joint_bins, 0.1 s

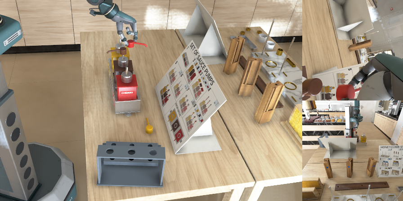R joints 70 27 117 -8 -38, 241 -537 1073, -27 -34 -90, 75 -66 2, 12, tips 15 29 124, 16 66 125, 7 44 63. Torso joints 759. Base. Camera -869 -882 1723, 75 16 -64, 26 -96 7

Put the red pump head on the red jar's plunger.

136 128 129 127 128 0 128 128 128 128 128 128 128 128 128 128 128 128 128
